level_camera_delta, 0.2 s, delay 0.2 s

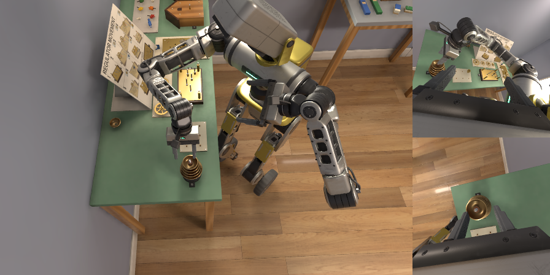R -87 944 425, 2 94 -34, -100 0 -5, 55. L 116 712 500, -77 47 42, 29 -34 90, 110. Base. Camera 1118, -1 88 47, 100 1 0

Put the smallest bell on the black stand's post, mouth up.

R455495529500530501515 L500500500 B500500500
